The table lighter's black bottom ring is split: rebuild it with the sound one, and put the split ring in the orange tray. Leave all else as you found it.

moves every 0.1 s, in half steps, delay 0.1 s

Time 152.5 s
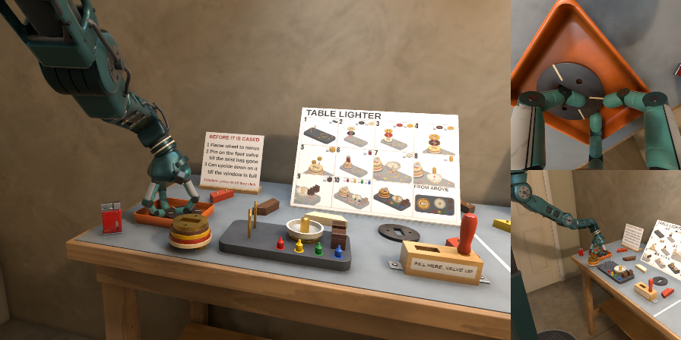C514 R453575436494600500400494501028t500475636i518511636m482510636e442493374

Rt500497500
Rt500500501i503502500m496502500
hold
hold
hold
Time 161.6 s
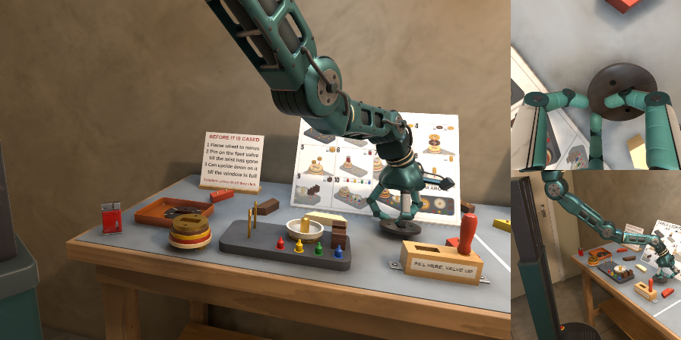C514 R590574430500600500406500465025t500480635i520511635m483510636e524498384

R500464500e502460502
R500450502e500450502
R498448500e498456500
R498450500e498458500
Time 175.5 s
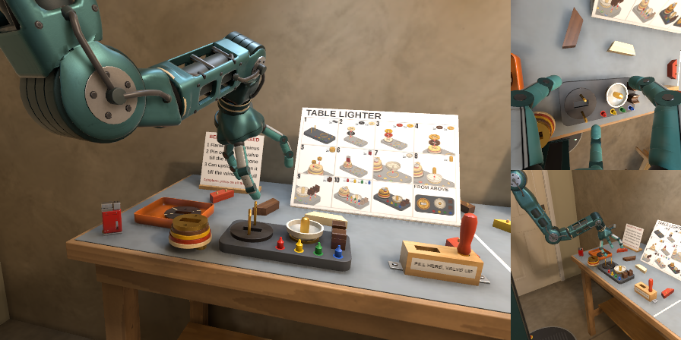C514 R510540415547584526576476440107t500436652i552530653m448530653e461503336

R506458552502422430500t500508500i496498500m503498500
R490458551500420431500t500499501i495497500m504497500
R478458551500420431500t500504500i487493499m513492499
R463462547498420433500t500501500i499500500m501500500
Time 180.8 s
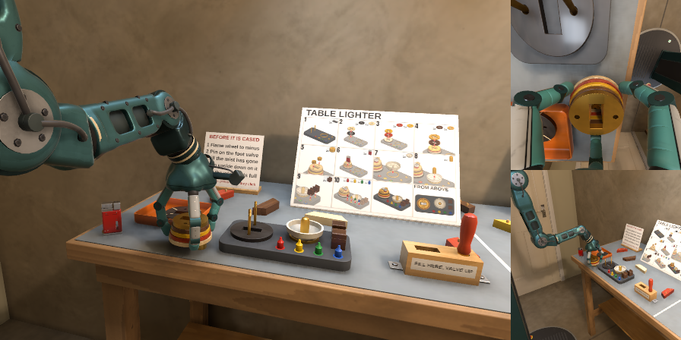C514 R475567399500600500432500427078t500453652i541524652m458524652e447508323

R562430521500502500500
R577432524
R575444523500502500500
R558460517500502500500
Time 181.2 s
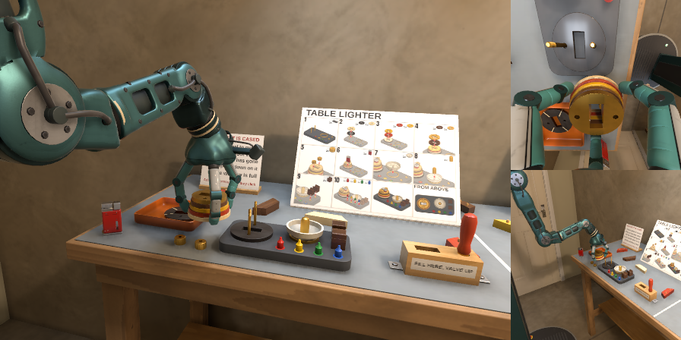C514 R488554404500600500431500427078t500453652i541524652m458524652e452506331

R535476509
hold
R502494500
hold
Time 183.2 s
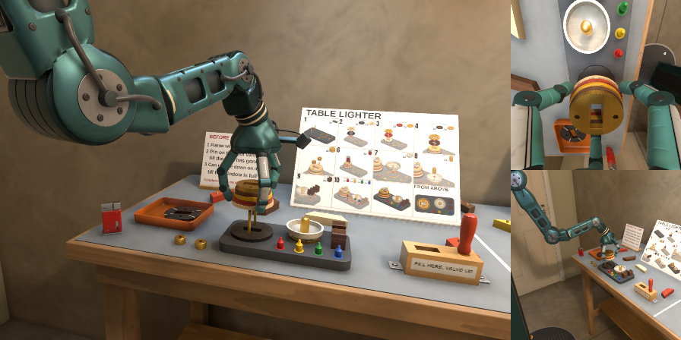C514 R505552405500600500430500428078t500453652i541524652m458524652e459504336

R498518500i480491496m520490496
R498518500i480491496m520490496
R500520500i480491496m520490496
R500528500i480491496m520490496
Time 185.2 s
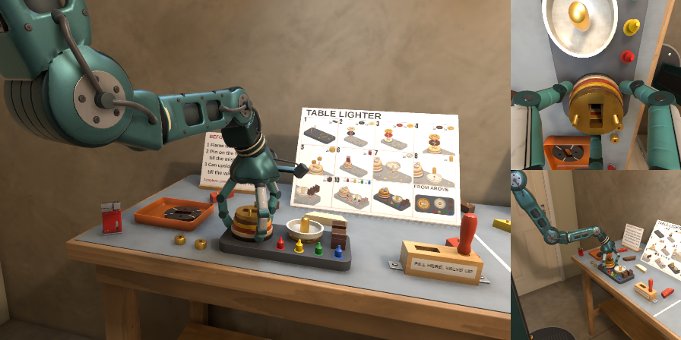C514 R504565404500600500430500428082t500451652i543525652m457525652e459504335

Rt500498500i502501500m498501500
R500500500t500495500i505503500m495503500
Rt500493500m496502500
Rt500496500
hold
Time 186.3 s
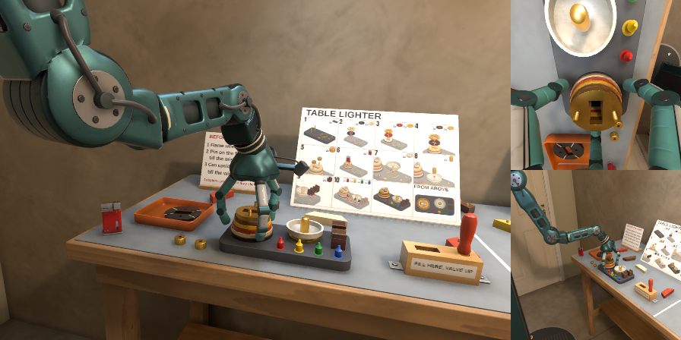C514 R505563404500600500430500428094t500445652i548527652m452527652e459504335

R500440500
R500446500
R500460500
R500480500
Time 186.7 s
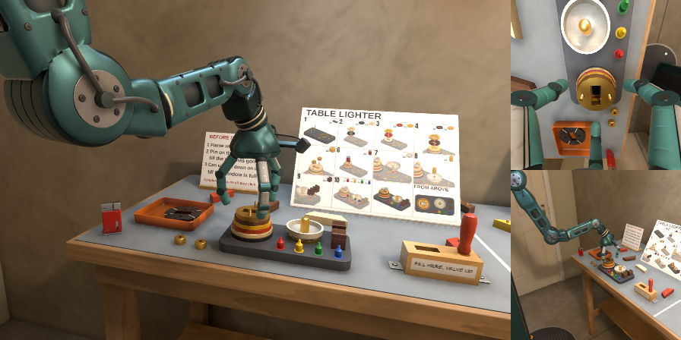C514 R504552404500600500430500428094t500445652i548527652m452527652e459504335

R500492500
hold
hold
R494490499t500506500i495497500m505497500
R486480498498498500500t500512500i490494500m510494500
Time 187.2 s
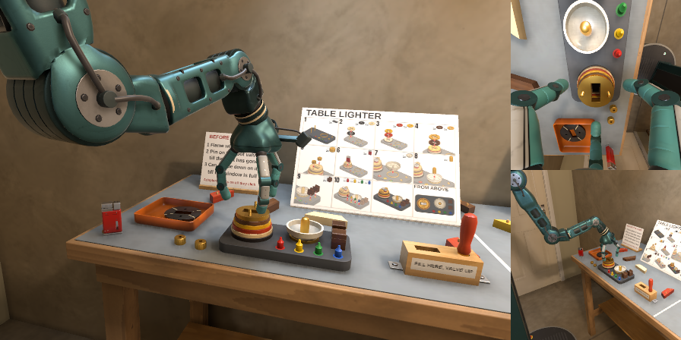C514 R504551404500600500430500428093t500445652i548527652m452527652e459504336

R472480498498496500500t500512500i490494500m511494500
R462488496498496502500t500512500i490494500m510494500
R456494497500494502500t500512500i490494500m510494500
R456496497498494502500t500512500i490494500m510494500
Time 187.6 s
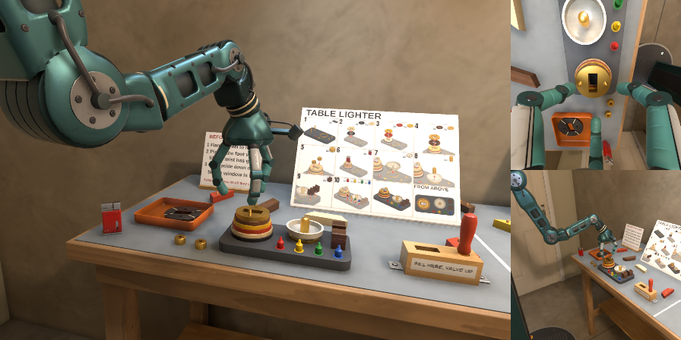C514 R498547404500600499432499427065t500460652i536521653m464521652e456505334

R456502495498494502500t500512500i489494500m510494500
R456502497498494502500t500511500i489494500m510494500
R454506497t500502499i497498499m503498499
R454506497498496502500t500506498i491495497m509495497
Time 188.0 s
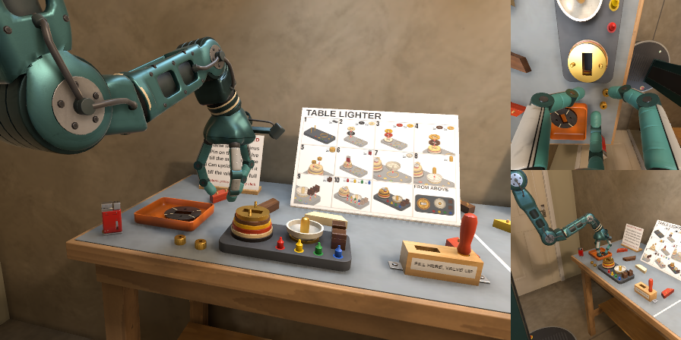C514 R489547403499600498435498424037t500475652i523514653m476514652e453506332

R456508495498494502500t500502500i497498500m503498500
R456510497500494502500t500503500i496498499m504498499
R458516496500494502500t500507498i491495497m508495497
R460518496498494502500t500499500i499500500m500500501
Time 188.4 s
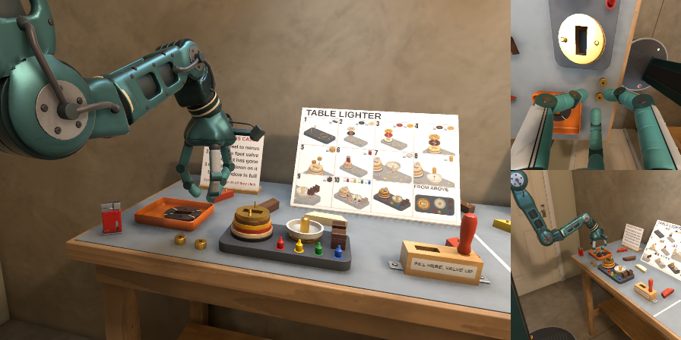C514 R480549402498600497438496422028t500477652i519511651m481511651e449507329

R462522496498496502500t500504499i495497498m505497498
R464528499498496502500t500497502i505503503m496502503
R468534497500496502500m497502502
R474536498500496502500
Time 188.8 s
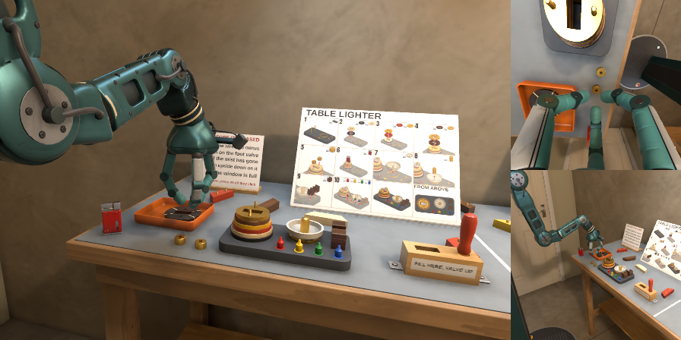C514 R472554402498600495441495420023t500479652i517510651m483510651e447508327

R482540497
R488540500
R492536499
R496528499
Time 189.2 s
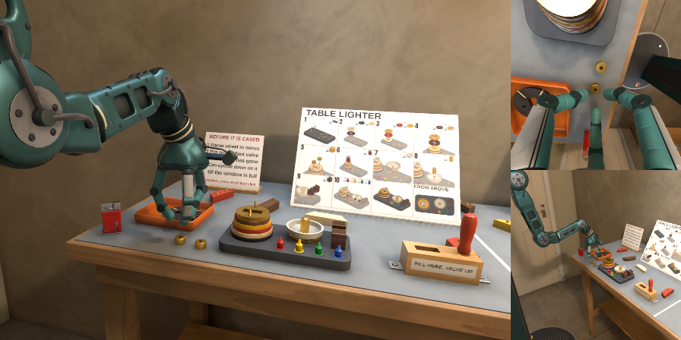C514 R469562401497600495442494419028t500478652i520511653m481511653e446508325

R498516500
R500506500
hold
hold
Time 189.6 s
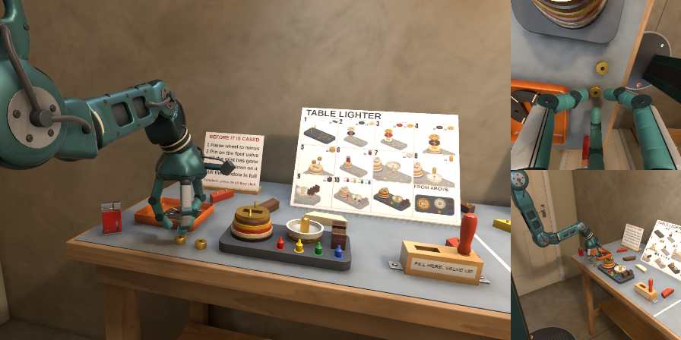C514 R468565401497600495442494419028t500478652i520511653m481511653e446508325

R502514498
R504528499
R502534498
R500526500
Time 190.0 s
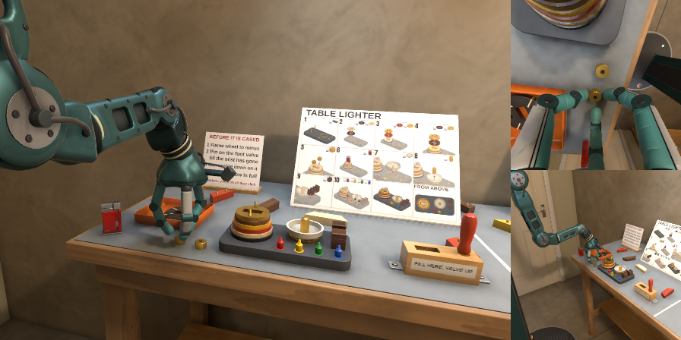C514 R469570401497600495442494419028t500478652i520511653m481511653e446508325

R500516500
hold
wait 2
Rt500505500i495497500m505497500
hold
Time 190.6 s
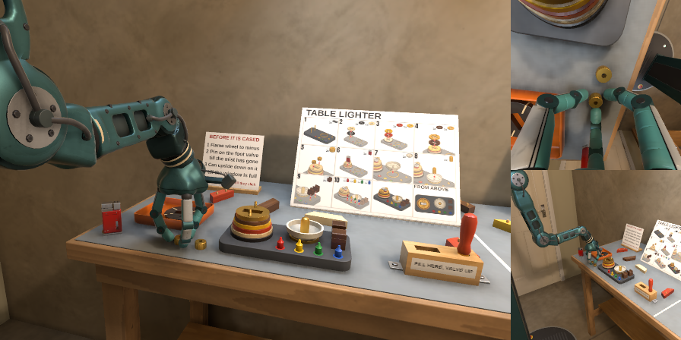C514 R469572401497600495442494419028t500478652i520511653m481511653e446508325

Rt500505500
Rt500503499i495497498m504497498
Rt500506497i492495495m509495495
Rt500508496i490494494m511494494
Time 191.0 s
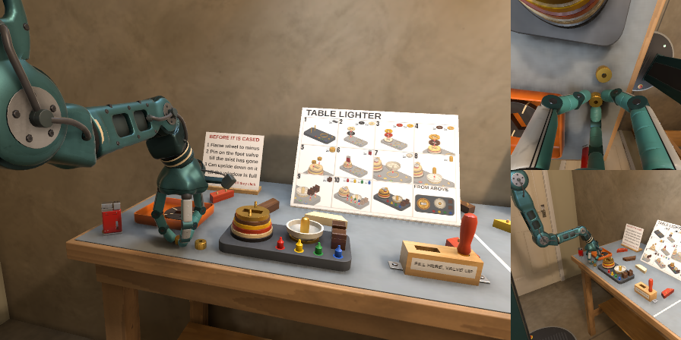C514 R469572401497600495442494419019t500482653i515509653m484509653e446508325

R500492500
R500478502
R504458503
R512436504500504500500
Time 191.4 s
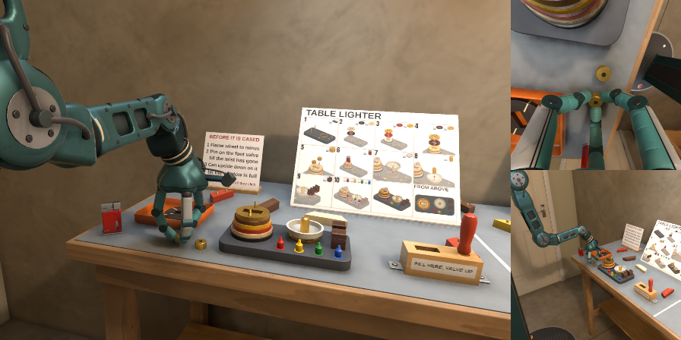C514 R469569401497600495442494419017t500483652i514508652m485509652e446508325

R531424509500508500500
R553426514498514500500
R574440519498518502500m509494495
R589458524500522500500i492495496
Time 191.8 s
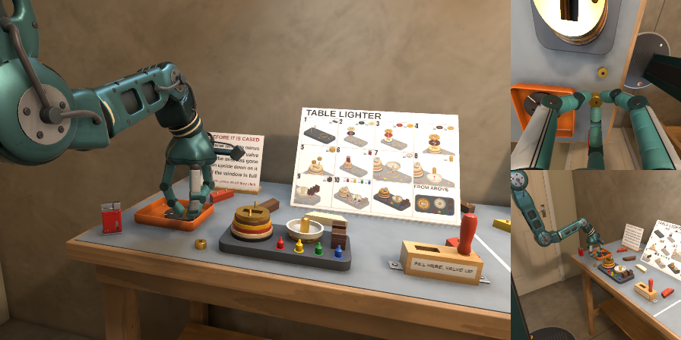C514 R475556403497600496437494422017t500483652i514508652m485509652e448507329

R595476524500524500500
R593488524498524500500
R578492520500520500500t500508496i490494495m510493494
R558494515500514498500t500510495i489493494m512492493
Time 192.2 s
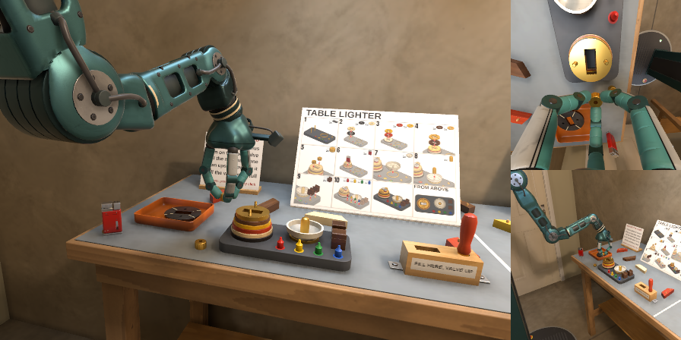C514 R493550407495600495426493433017t500483652i514508652m485508652e456503339

R535496509500508498500t500511495i487492493m513492493
R516498504500504498500t500507497i492495496m509494496
Ri492495496m508494496
Ri492495496m509494496
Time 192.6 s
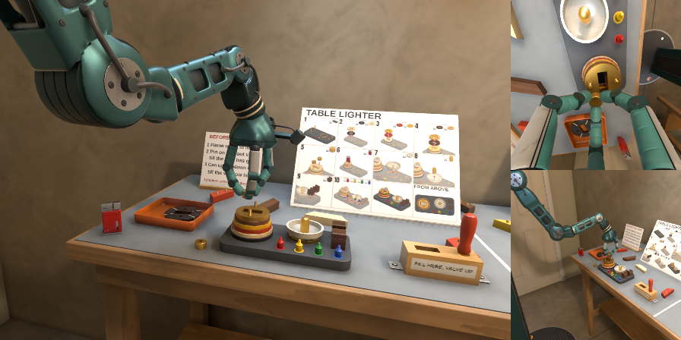C514 R502549410495600496421494439017t500483652i514508652m485508652e461500343

Ri492495496m509494495
R508500501
R522500503
R528504504
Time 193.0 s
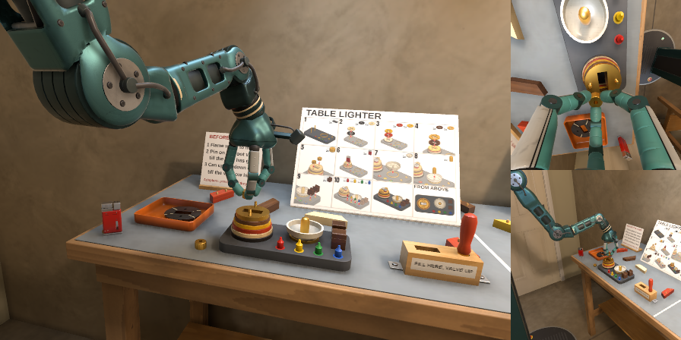C514 R503549410496600496421494439017t500483652i514508652m485508652e462500344

R518512501
R508518499
R500518500
R498514500500524500500
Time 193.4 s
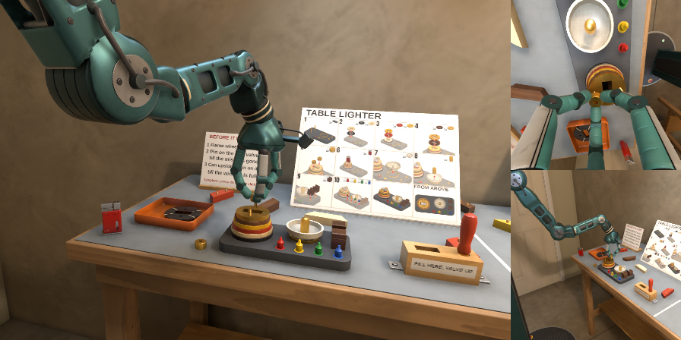C514 R506552410496600496421494439017t500483652i514508652m485508652e463499344

R498508500500570500500
R498504500500606500500
R498500500500620500500t500509496i491494495m510493495
R498500500500622500500t500510495i489493494m511492494
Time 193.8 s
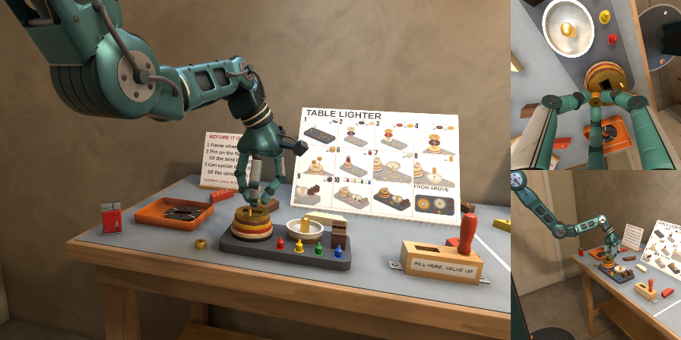C514 R506554410494600499401494486017t500483652i514508652m486508652e463496350

R498500500500622500500t500511494i488492493m513491492
R498500500500624500500i488492493m513491492
R498500500500624500500t500511495m513491493
R500500500500622502500i488492494m512491493
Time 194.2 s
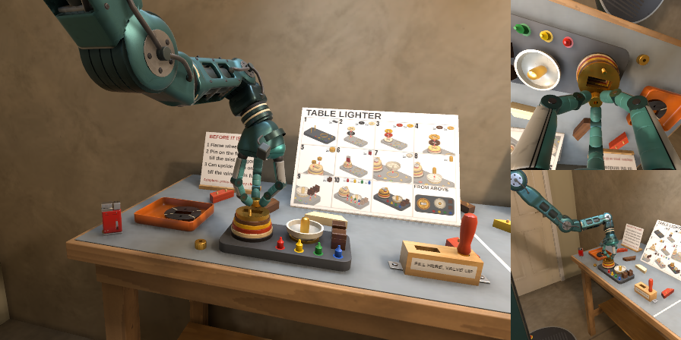C514 R506554410496600505425494566016t500483651i514508652m486508652e468487361

R500498500500622502500i488492494m512491493
R500498502500622502500i488492494m512491493
R500500502502622502500i488492493m512491493
R500498500502622502500i488492493m512491493
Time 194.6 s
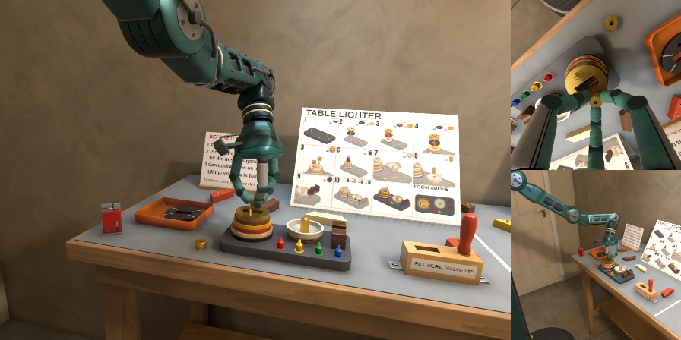C514 R506554410501600507500493600016t500483651i514508652m486508652e476474369

R500498500502622502500i489492494m512491493
R502500500502624502500i488492494m512491493
R502500502502624502500i488492493m513491492
R502500500502622502500i488492493m512491493
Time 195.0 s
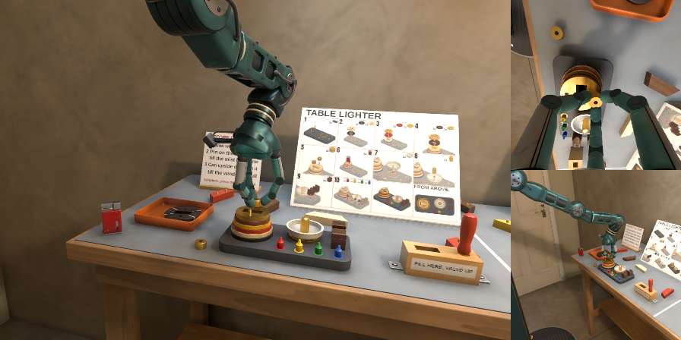C514 R506554410506600504576493565017t500483651i514508652m486508652e482473366

R502500500502622502500i488492493m512491493
R502500500502622500500i488492493m512491493
R502500500502624500500i488492493m512491493
R502500500502624500500i488492493m512491493
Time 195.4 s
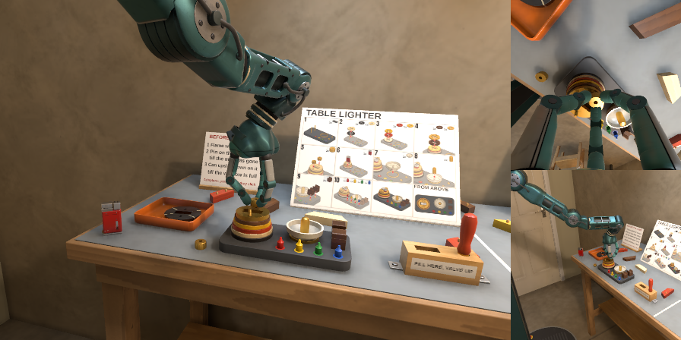C514 R506554410507600498599493485016t500483651i514508652m486508652e479486355

R502500498502624500500i489492494m512491493
R502500498502622498500i489492494m512491493
R500500498502622498500i488492493m512491493
R500500498502622498500i488492493m512491493
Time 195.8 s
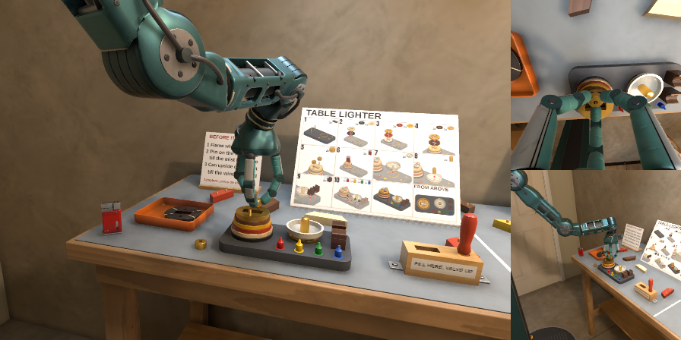C514 R506554410503600494553493415017t500483652i514508652m486508652e472495346

R500500498500622498500i488492493m512491493
R500500498500596498500i488492493m512491493
R500500500503552496500i489492493m512491493
Ri489492493m512490493
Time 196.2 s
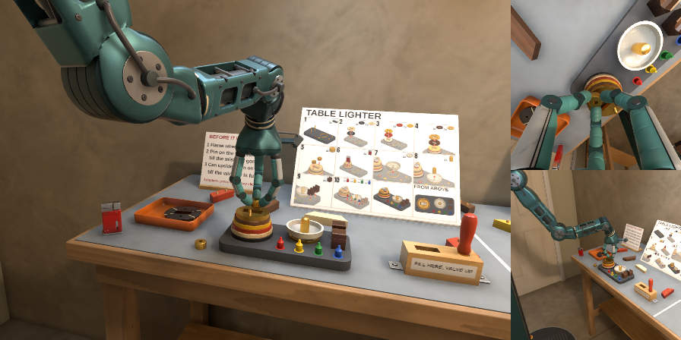C514 R506554410498600493487493401016t500483652i514508652m486508652e467499343

Rt500509496i491493495m510492494
Rt500508496i493494496m507493495
R500500500498498500500t500504498i496497498m504496498
Rt500501500i499500500m501500500
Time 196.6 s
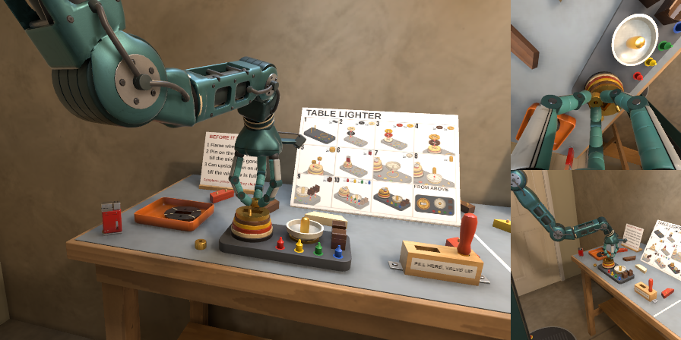C514 R506554410499600495480494402017t500483652i514508652m486508652e466500342

R500500500500494500500t500499500i501500500m499500500
R500502500500492500500t500498500i501501500m499501500
R500502500500468500500t500498500i501501500m498501500
R500500500498426500500t500497500i502501500m498501500
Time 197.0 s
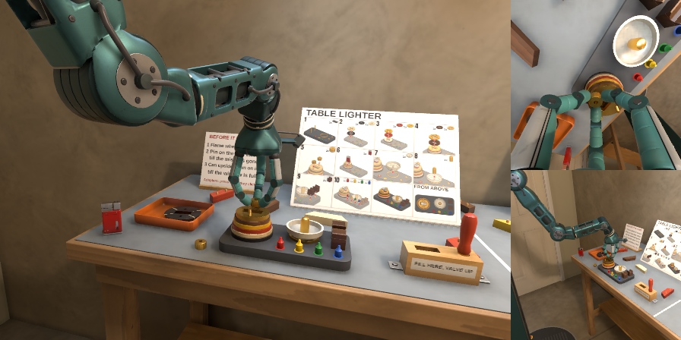C514 R506554410499600494485494401021t500481652i516509652m484509652e467499342

R500496500500392500500t500498500
R502496500500380500500t500499500i502501500m498501500
R502496500500378500500i502501500
R500496500500380502500t500499500m498501500
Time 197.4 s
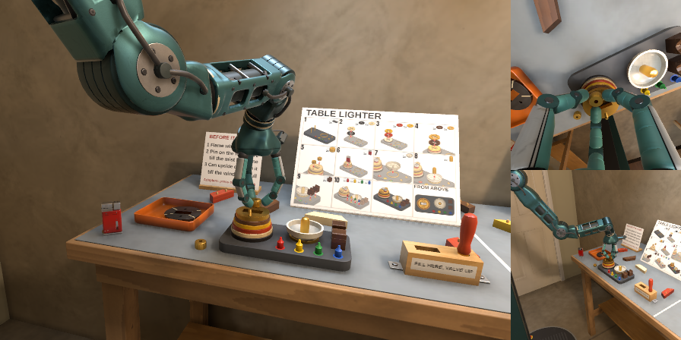C514 R506554410504600494555493417025t500479652i518510652m482510652e474494347

R500498502500380502500
R500498502500380500500
R500498500500378500500
R498498500500380500500i501500500
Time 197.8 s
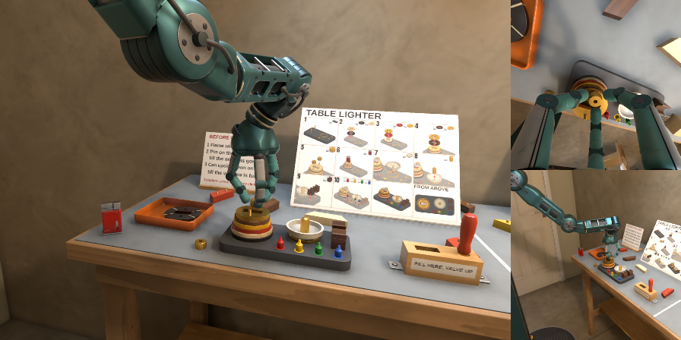C514 R506553410507600500599493486028t500478652i519511652m480511652e480483358

R498500500498380500500
R500500500498378500500
R500498500498378500500
R500498500500380500500
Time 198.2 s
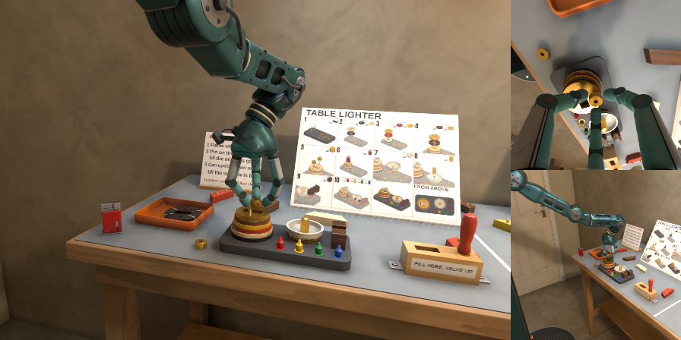C514 R506553410505600505575493565029t500478652i520511652m480511652e482471368

R498500500500380498500
R498500500498378498500
R498500500498378498500
R502500502498380498500
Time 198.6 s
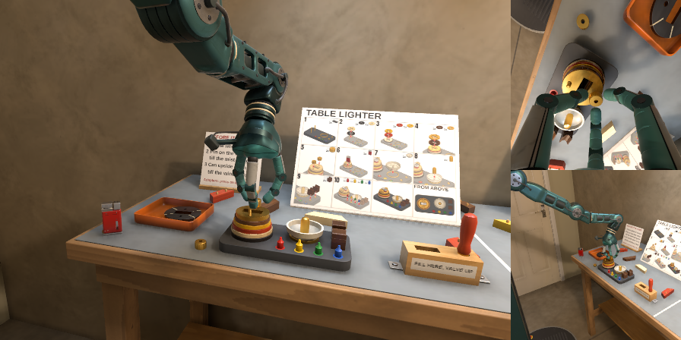C514 R506553410500600507500493600029t500478652i520511652m480511652e475477368

R500502500500380498500
R500500500500378498500
R500502498498378500500
R500502500498380500500
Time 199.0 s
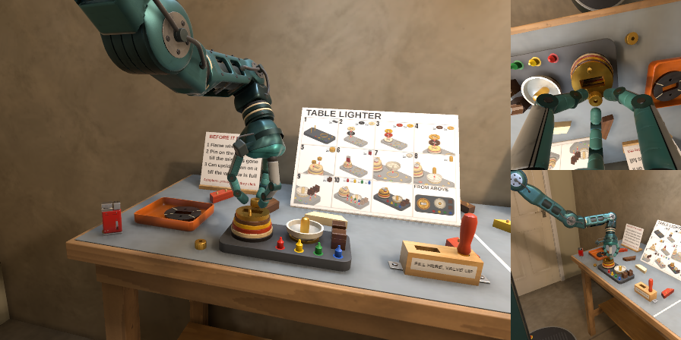C514 R506553410496600505433493574029t500478652i520511652m480511652e468486361

R500504500500380500500
R500502500502380500500
R500502500502380498500
R500504500502378498500
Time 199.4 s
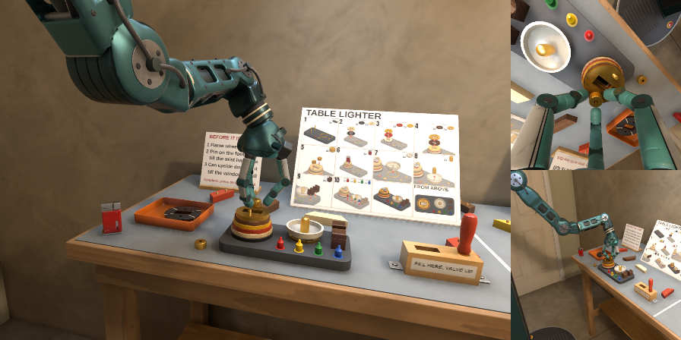C514 R506553410493600498401493488029t500478652i520511652m480511652e463497349

R500504500500404498500
R502500500500450500500
R500500500
hold
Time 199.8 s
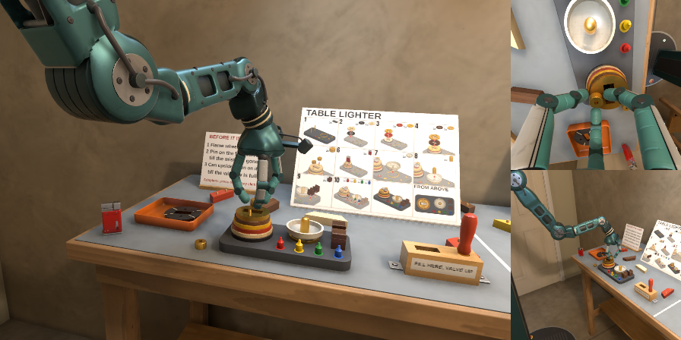C514 R506554410496600495422494438029t500478652i520511652m480511652e463499344

hold
hold
hold
R498500498
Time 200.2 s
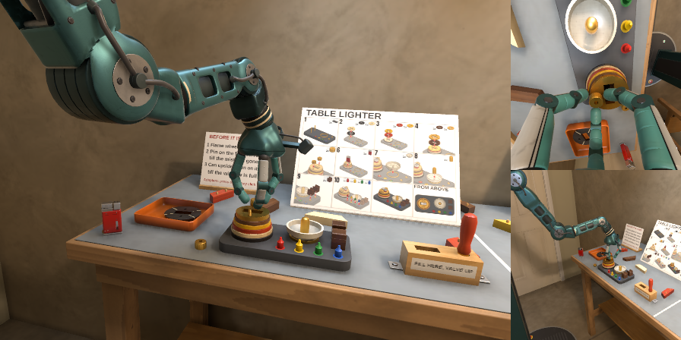C514 R506554410495600496422494438029t500478652i520511652m480511652e463499344

hold
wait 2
Rt500504500i496498500m504498500
hold
Ri496498500m504498500
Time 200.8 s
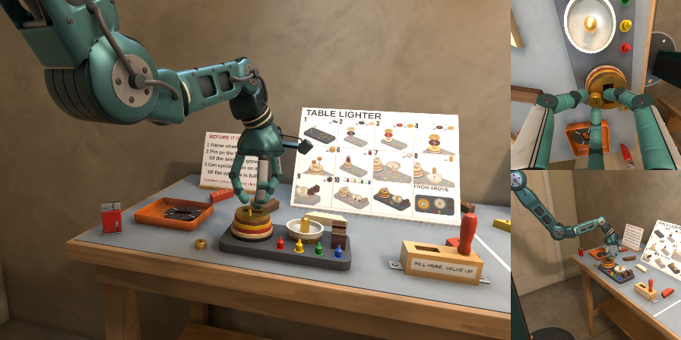C514 R506554410495600496422494438025t500480652i518511653m482510652e463499344

Rt500499500i499499499m501500499
Rt500503498i495497497m505497497
Rt500507497i491495495m509495495
R500500500500526500500t500504499i495497498m505497498
R500500500502570500500t500505498i494497497m506497497
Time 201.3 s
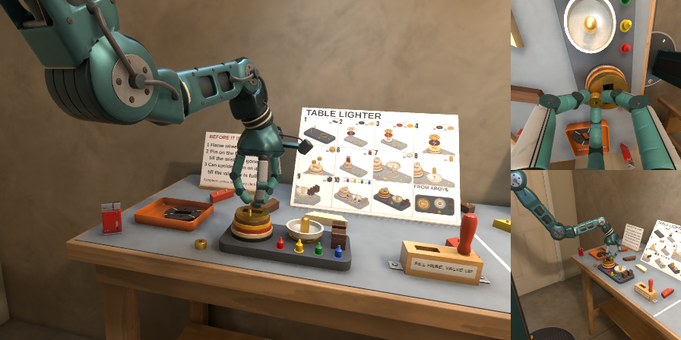C514 R506554410495600495422493438018t500482651i514508651m485509651e463499344

R500500500502606500500t500506498i493496497m507496497
R500500500500620500500t500507497i492495496m509495496
R500500500498622500500t500508496i491495495m510494495
R500500500500622500500t500509496i489494494m512493494
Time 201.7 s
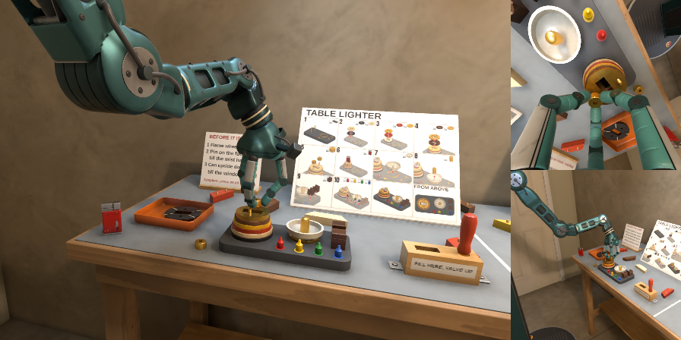C514 R506554410493600501400493507017t500482651i514508651m485508651e464494353

R500500500500622500500t500509496
R500500498500622500500m512493493
R500500498500624500500
R500500498502622500500
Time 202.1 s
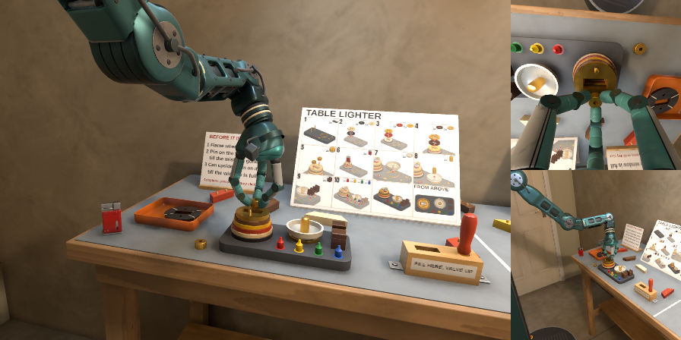C514 R506554410497600506441493580017t500482651i514508651m486508651e470484363

R500500498502622502500
R500498498502622502500
R500498498502622502500
R500500500502622502500
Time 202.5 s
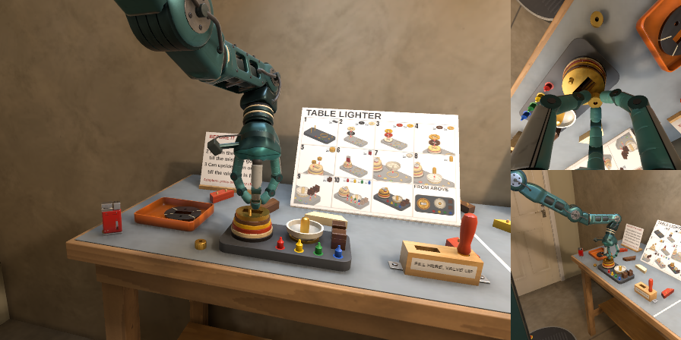C514 R506554410503600508522492597017t500482651i514508651m486508651e478474369

R500500500502622502500
R500500500502622502500
R500500500502622502500
R500500500502622502500
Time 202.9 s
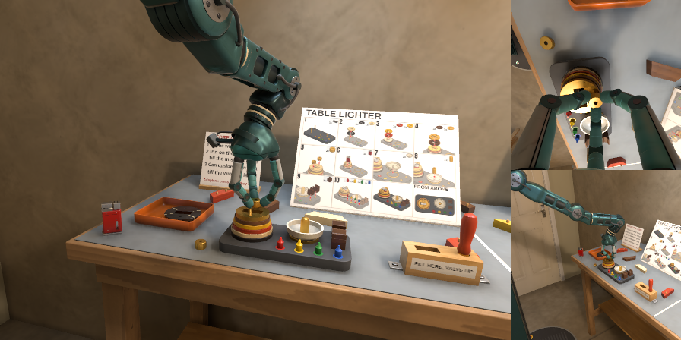C514 R506554410507600503588492547017t500482651i514508651m486508651e482477363

R500500500504624503500
R500500500504622503500
R500500500502622500500
R500500500500622500500
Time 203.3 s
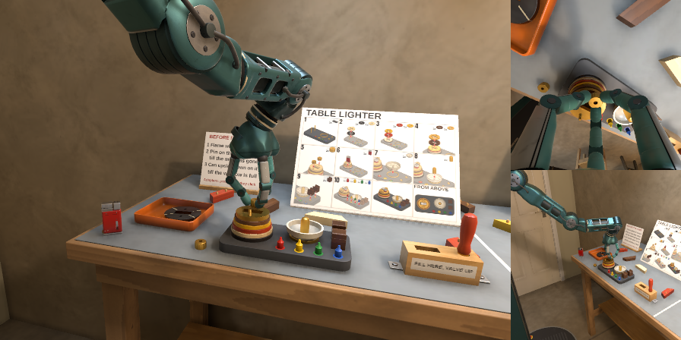C514 R506554410506600498596494474017t500482651i514508651m486508651e479486355

R500500500502624498500
R500500500502624498500
R500500500502622498500
R500500500500622498500
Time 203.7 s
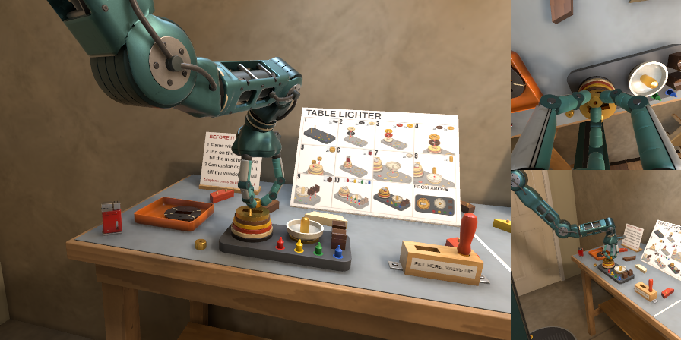C514 R506554410502600493543493410017t500482651i514508651m486508651e472495346

R500498502503596496500
R500498502503552496500
hold
hold
